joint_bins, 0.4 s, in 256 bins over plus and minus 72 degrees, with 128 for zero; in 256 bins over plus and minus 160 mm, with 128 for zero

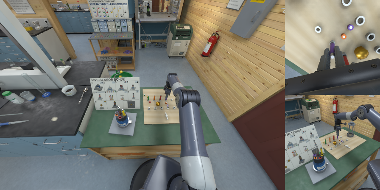R joints -29 77 28 0 75 110, 642 324 75, 0 0 -100, -99 -16 0, 14. Torso joints 551. Base. Head 33 49. Camera 8 197 774, 56 36 -75, 54 -84 0

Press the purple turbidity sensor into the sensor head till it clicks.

128 125 128 128 131 128 0 128 128 128 128 128 128
